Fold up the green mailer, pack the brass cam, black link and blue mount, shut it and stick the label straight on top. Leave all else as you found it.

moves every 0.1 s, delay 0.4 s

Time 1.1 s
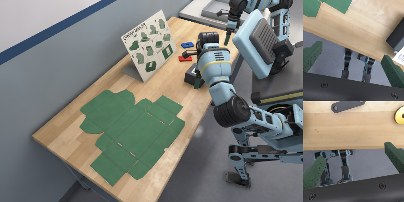C549 R618666519501600501535499594110e690621545 L558666428500600500535500594110e572640358

hold
R500498500 L500498500
R501494500e502493498 L501494500e496502502
R501488499e503486497 L501488500e495502504
R501484499e503481497 L501483500e496496504
R500480500e502478497 L501480500e498491505
R500476501e502476496 L500476500500500501500e500486505
R500474500e502476495 L500474500e503481504
R500477500e502478496 L500477500e504480502
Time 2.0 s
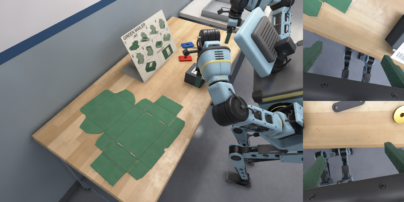C549 R619661519501600500535499594110e691616544 L559661428500600500535499594110e571639360

R500480500500500501500e502479497 L500480500e504480501
R500481500e502479498 L500480500e504480500
R500480500e501479497 L500480500e504479500
R500480500e500480497 L500481500e504480500
R500480500e500481497 L500481500e503481501
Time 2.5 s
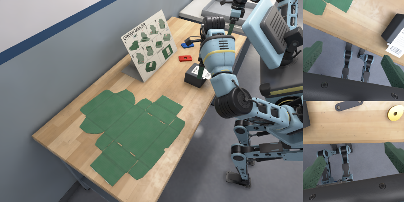C549 R619647519500600500535500594110e692603541 L559647428499600501535500594110e572629361

R500481500e500481498 L499481500e503481501
R500481500e500480498 L500480500e503480501
R500479500e500479497 L500479500e503479501
R500479500e500479497 L500479500e503479501
R500480500e500479498 L500480500e503480500
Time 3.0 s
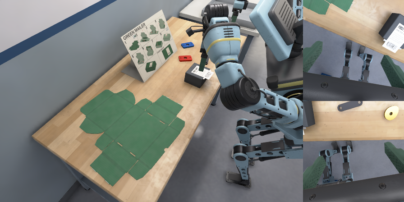C549 R619636519500600500535500594110e693592540 L559636428499600500535500594110e574618362

R500480500e500479498 L500479500e503479500
R500480500e500479497 L500479500e504479501
R500480500e500480497 L500481500e503480501
R500481500e500480498 L500481500e503481501
R500481500e500479498 L499481501e503480501
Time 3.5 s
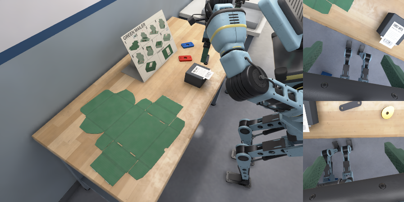C549 R619624519500600500535500594110e693581539 L559624428499600501535500594110e576606362

R499483501e500479498 L499484501e503481500
R499488501e499480499 L500489500e502484499
R499495500500500499500e498488500 L499495500500500499500e501491499
R499499500 L499499500
L499501500
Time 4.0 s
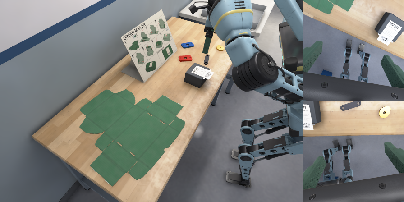C549 R619615519500600500535500594110e693569538 L559615428499600500535500594110e578595363

hold
R501498500
hold
hold
R501500502500501500500
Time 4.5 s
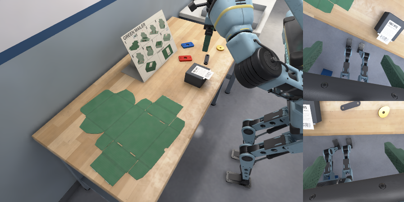C549 R618614519501600500535499594110e693566538 L558614428501600500535499594110e578593362

R502500505500502500500
R504501509499503501500
R507502513499505502500
R509504516499507501500
R511505519498508501500
R512507522497510502500e519511510 L500500500
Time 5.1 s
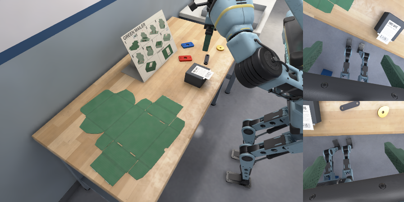C549 R619614521500600500537500593110e694567539 L558614428500600500535499594110e578593362

R514510524496511502500e522513511
R516513525496511502500e523517513
R518517525495512502500e523521515
R518521524494512501500e524525516
R518525522493512501500e523528516
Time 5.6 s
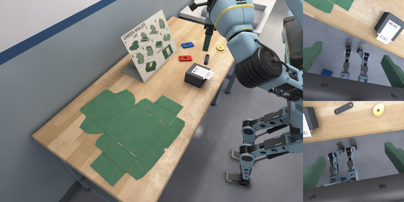C549 R625617531497600496551505586110e704573544 L558614428500600501535499594110e578593362

R517529518492512501500e522532515
R515532514491511500500e519536515
R513536509490510500500e516539515
R510539504490509500500e514542514
R506541497490507500500e509545513
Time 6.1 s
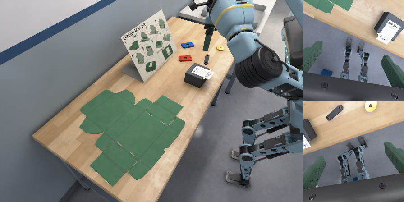C549 R635628544491599485569517571110e717588553 L558614428500600501535499594110e578593362

R501540491490505499500e503547512
R497537487491503500500e497546510
R493534482492500500500e493542508
R489529479494498500500e487539507
R487526477495496500500e483536506
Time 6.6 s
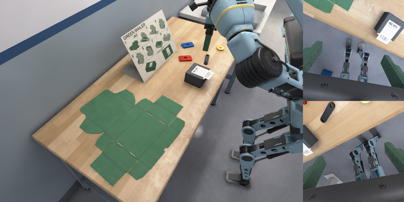C549 R640649546486594468579530553110e723612560 L558614428500600501535499594110e578593362

R484520476497495501500e480528505
R482517474498494502500e475525503
R481515471499492502500e472523503
R481511471501491502500e470516502
R482510470502491501500e467515501
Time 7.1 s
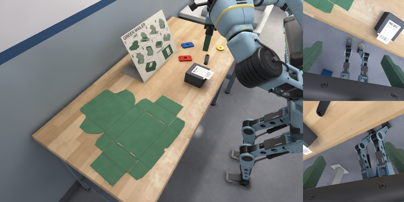C549 R635666536487589456578537551110e716633564 L558613428500600501535499594110e578593362

R482506470503491501500e466510500
R483505471505490502500e466505499
R485504473506490502500e467501498
R486503474506490502500e467497497
R487502475507491502500e469495497
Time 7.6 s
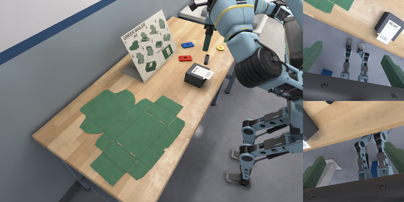C549 R623674519493589456567537565110e698642565 L558613428500600500535499594110e578593362

R489501478507491502500e471492496
R491500481507492502500e473490495
R492500483508493503500e476489495
R493500485508493503500e477489494
R494499488507493502500e479488494
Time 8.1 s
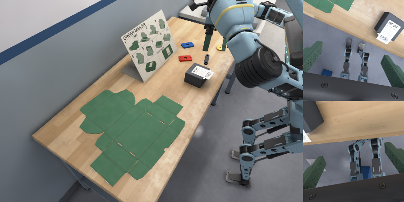C549 R616675506497594465553531579110e680641564 L558614428500600500535500594110e578593362

R495499491507494502500e483488495
R496499492506495502500e486489495
R497499493505496501500e487490495
R498500495505497501500e490492496
R498500497504498501500e493494497
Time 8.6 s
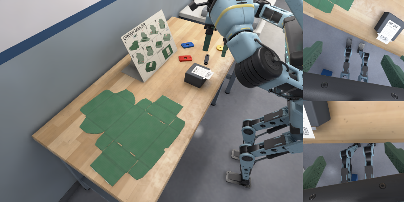C549 R612675498497598479541520589110e668634561 L558614428500600500535499594110e578593362

R498500498502499501500
R499500499501499501500
hold
hold
hold
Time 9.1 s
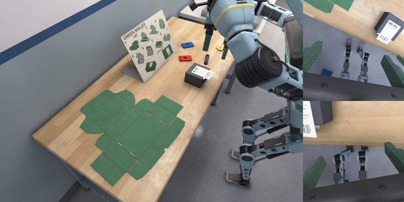C549 R611675496496599488535513593110e663630559 L558613428500600500535499594110e578593362

L508523493501500500460e501502479
L516548486502500499460e501508461
L518556482503500498460e499517460
L519555483504500498460e498524464
L519556484503500499461e498528468
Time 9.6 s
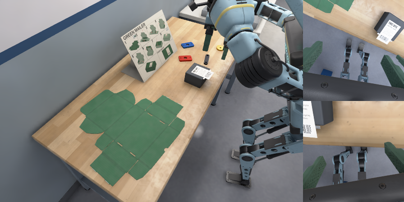C549 R611675496495599488534513593110e663630559 L561621426500600501535499594096e578593359

L519556484503500499500e500528470
L519555484503500498500e501531471
L519555483503500498500e502533473
L518555484503500499500
L517550485503500499500
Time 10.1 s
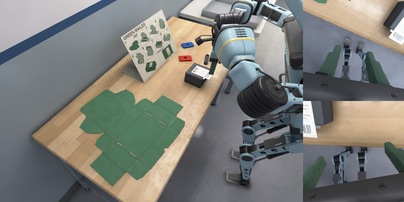C549 R611675495495599488534513593110e663630559 L570649418502600507535493594036e577606339

L511530491
L504510497
hold
hold
hold
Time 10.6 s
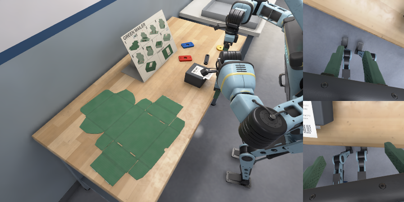C549 R611675495495599488534512593110e663631559 L579675410504599511534488593036e579621327

B500501500
B501503499
B501506498
L499500500 B501508497
B502510497
B503512496
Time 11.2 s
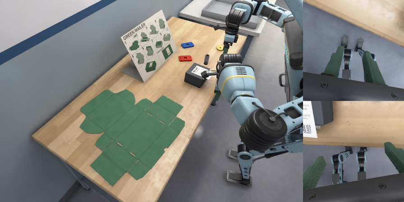C549 R610675495495599488534513593110e663631558 L579675410504599511534488593036e579621327

B503514495
B503517495
B504519494
B504521493
B504522493
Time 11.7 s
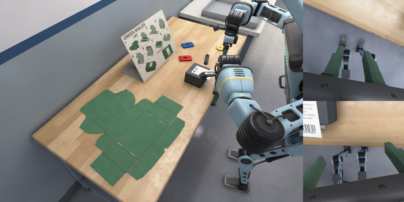C549 R609675492495599488535513593110e661631554 L576675407504599511536488593036e574621323

B505524493
B506526492
B506528491
B506529490
B506530490
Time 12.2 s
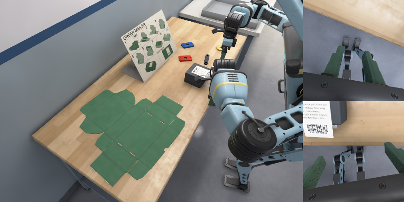C549 R604675484495599489538512592110e658631544 L570675400505599511538488592036e565621316

B506532490
B507533489
B507534488
B507536488
B508537489
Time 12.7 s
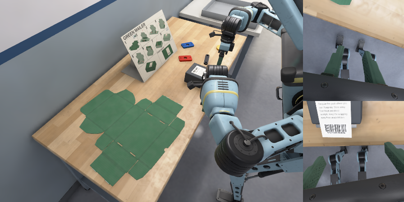C549 R598675473495599489541512590110e654631531 L560675390505599511541488590036e552621307

R500500499 B508537488
B508538488
B508538488
B508538487
B508539487
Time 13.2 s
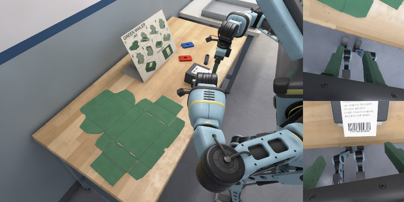C549 R589675460494599489545512588110e648631515 L548675379505599511545488588036e536621296

B508540487
B508540487
B508539487
B508539488
B508539488
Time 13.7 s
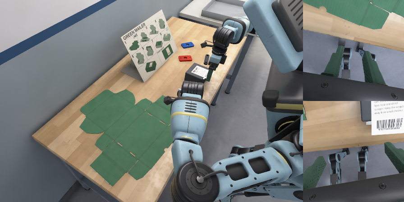C549 R579675445493599489550512586110e641631499 L533675366506599510550488586036e518621285

B508538487
B508537488
B508537488
B507537488
B507536488
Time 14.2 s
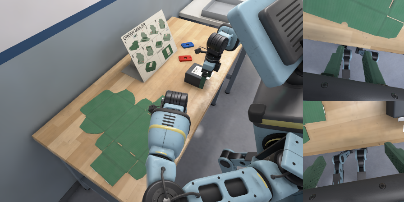C549 R568675432493599490554512583110e633631482 L518675355507599510554488583036e500621275

B507534489
B507533490
B507531490
B506530490
B506529491
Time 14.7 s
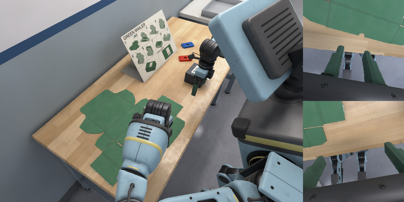C549 R558675421493599490557512581110e625631468 L506675347507599510557488581036e483621267

B505527491
B505525492
B505523492
B505522493
B504520494
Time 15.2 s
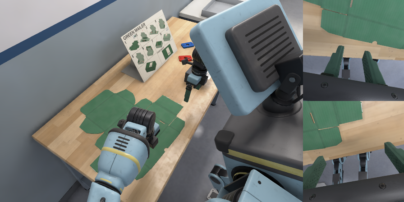C549 R548675411492599490561512579110e617631456 L493675339507599510561488579036e468621260

B503518494
B503516495
B503513496
B502511496
B502509497
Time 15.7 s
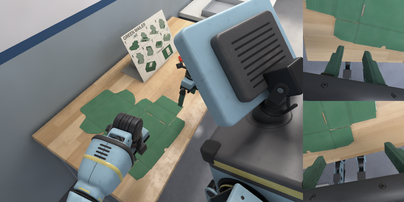C549 R542675405492599491562512577110e612631448 L485675334508599509563488577036e457621256

B501507498
B501505498
hold
hold
hold
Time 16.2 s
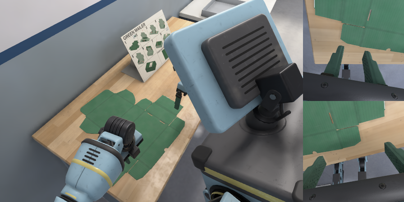C549 R539675401492599491564512576110e609631444 L480675332508599509564488576036e452621254

hold
hold
hold
R501520497500500500460 L502520496
R502540494500499500460 L503540493500499500500
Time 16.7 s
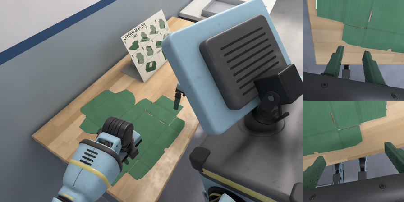C549 R538675401492599491564512576110e609631443 L480675332508599509564488576036e452621254

R501544494500499500460 L503544492
R501539495500499500460 L503539494
R501533497500500500460 L502534496e500513498
R501527499500500500470 L501528498e500509500
R500515500 L500515500
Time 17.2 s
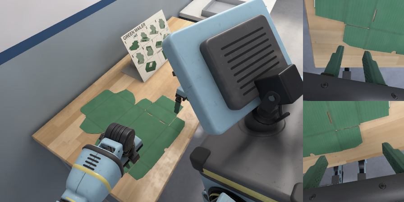C549 R539689399492599491563512577080e609637443 L481689329508599509563488577036e451628252

hold
hold
hold
R500513503 L497512499
R501525505 L495523498
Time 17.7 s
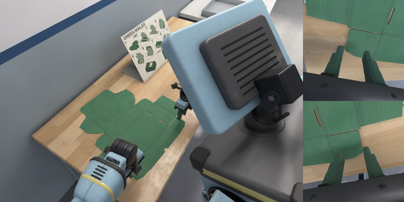C549 R539700399492599490563512577036e609643442 L481700328508599509563488576036e451632252

R500525503e501508499 L497524499
R499518500 L500517501
R499510499 L501509501
L500503500
hold
